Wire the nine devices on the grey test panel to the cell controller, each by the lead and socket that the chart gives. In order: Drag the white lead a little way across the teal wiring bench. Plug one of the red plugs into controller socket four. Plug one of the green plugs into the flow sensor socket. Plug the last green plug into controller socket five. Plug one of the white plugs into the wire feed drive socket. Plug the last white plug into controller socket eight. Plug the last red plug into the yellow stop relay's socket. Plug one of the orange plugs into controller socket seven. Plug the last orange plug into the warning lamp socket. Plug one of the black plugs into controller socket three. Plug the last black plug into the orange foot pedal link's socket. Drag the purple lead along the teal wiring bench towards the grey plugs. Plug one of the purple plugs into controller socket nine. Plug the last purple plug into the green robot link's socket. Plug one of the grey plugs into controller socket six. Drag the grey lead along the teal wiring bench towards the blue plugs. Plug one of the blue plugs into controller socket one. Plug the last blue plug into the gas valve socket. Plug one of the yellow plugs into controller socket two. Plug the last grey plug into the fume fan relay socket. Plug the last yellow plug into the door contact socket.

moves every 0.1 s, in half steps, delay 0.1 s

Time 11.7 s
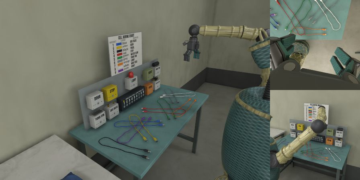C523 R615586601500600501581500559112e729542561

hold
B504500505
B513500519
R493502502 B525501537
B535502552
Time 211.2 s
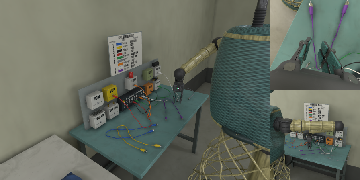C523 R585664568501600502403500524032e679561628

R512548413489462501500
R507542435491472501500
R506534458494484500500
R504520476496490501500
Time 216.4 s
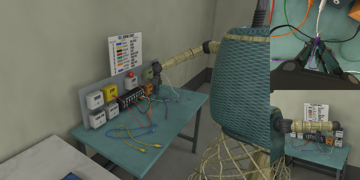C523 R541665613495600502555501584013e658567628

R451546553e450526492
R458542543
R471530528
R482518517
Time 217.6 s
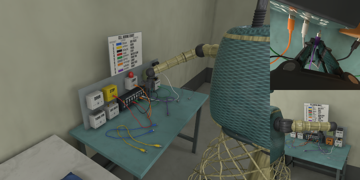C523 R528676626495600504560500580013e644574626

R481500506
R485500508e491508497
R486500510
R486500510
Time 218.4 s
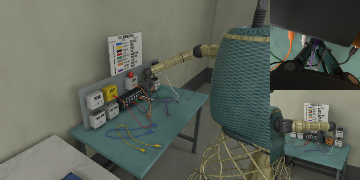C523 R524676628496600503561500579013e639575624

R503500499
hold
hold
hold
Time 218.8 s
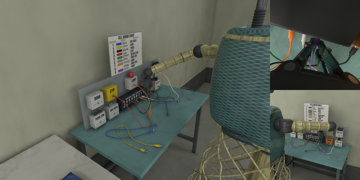C523 R524676628495600504561500579013e639575625

hold
R501500498502500501510
hold
R501498498500500500500
hold
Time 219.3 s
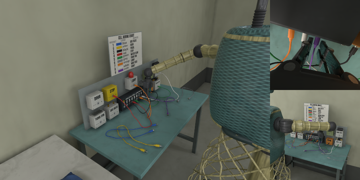C523 R524676628495600504561500579024e639575625

hold
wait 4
R499498497
hold
hold
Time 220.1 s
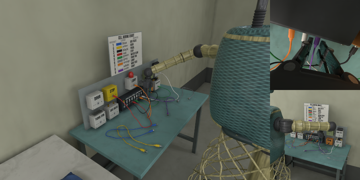C523 R524676628495600504561500579024e639575625

hold
R501490498
R503476497
R511458487e519482506
R520448471500500500504e531480508
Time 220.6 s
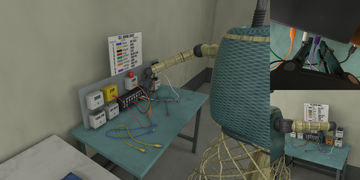C523 R525673628495600504561500579024e641572625

R537454441e541478510
R553468412500498500507e547478510
R562476396500486500500e550484508
R563478395498470499500e551490506
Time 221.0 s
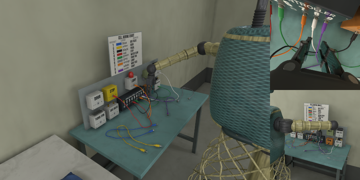C523 R532665616494600505560500580031e649569627

R552486414498450499500e537492504
R537494439498438499500e527494503
R529500453498432499500e518494502
R525500456498430499500e516496501
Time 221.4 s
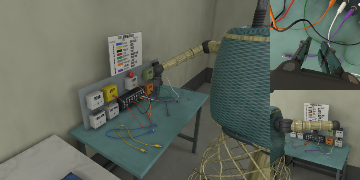C523 R543662598493600503531500595031e657567628

R525500458500432500500
R524498460499432502500
R524500460497432501500e513498500
R524500460498432499500e510498501
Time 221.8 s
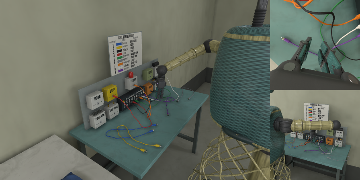C523 R549662589492600499480499598031e661565628

R525504456500432500500e502496501
R525508456499432502500e504502499
R525516456497434501500e503506499
R528528455498434499500e496504501
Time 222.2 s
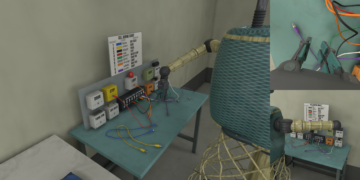C523 R555663579493600494430499571031e662565628

R529538453500434500500e489510501
R526540454499438502500e488516498
R523536461498448499500e488516498
R521530469498458499500
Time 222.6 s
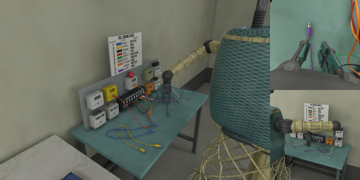C523 R561671569497600492405500532031e660568628

R513522479498472499500
R506512487500484500500
R503506492500492500500
hold
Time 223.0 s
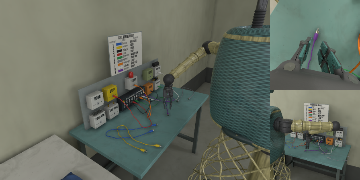C523 R563675566499600491401500513031e658569628

hold
hold
R500510500500502500500
R502522501
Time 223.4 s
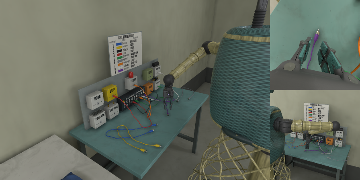C523 R563676565499600491401500513031e658569628

R503538499500504500500
R502548501e493530496
R500544500
R501530498
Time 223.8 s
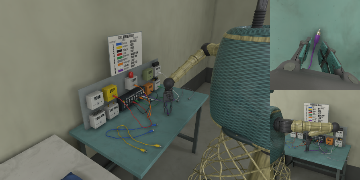C523 R564684566499600491401500515031e657572627

R500512500
R500504500
R500504500500500500469
hold
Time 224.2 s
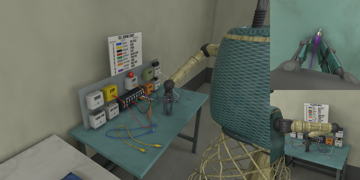C523 R564687565498600491401500515031e656574627

hold
hold
hold
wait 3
R500492500
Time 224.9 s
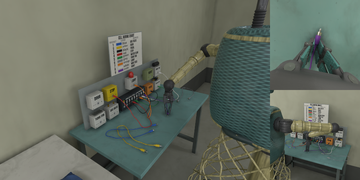C523 R564687566498600491401500515014e656574627

R500480500500502500500
R499456502500506500500e514482503
R499436508500510500500e524474504
R499422523500528500500e536464506
